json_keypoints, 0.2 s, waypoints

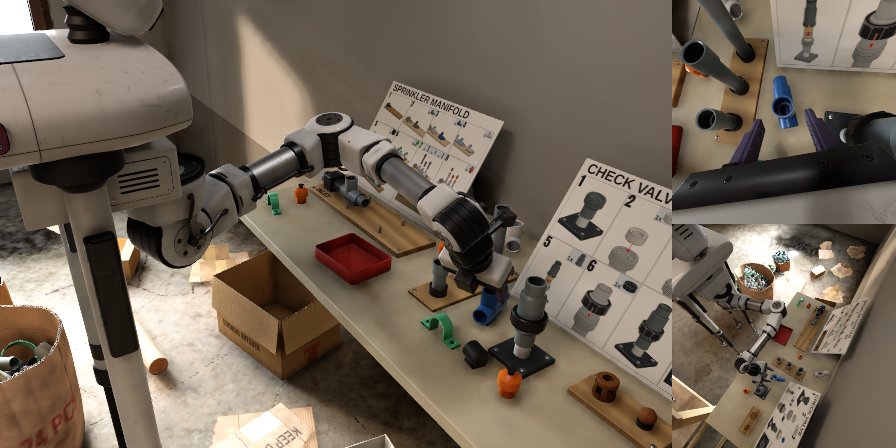R 718 -246 80, 54 18 -82, 31 -95 0, 57. Base. Camera 38 -832 664, 47 75 -47, 85 -52 1
{"arm": {"points": [652.8, -268.0, 178.7, 706.0, -209.5, 80.6, 730.1, -282.3, 80.2]}, "base": [0.0, 0.0, 0.000]}

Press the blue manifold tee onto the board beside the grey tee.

{"arm": {"points": [655.7, -267.3, 173.7, 708.6, -208.6, 75.6, 733.0, -281.3, 75.2]}}
